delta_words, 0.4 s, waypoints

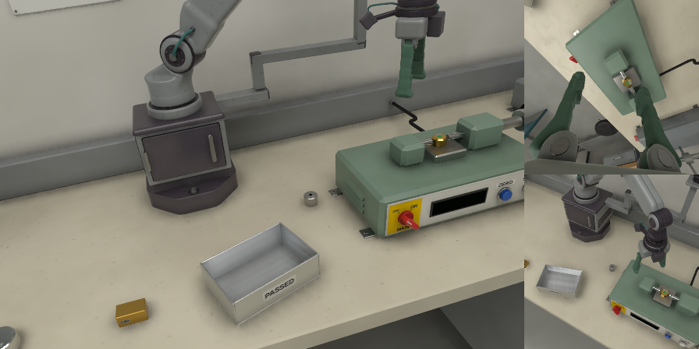R 252 284 750, 2 100 2, 52 -3 85, 80. Camera 1427, -5 52 85, 99 10 0

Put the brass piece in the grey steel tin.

R right 32 down 28 away 14 ccw 17 tipright 1 close 7
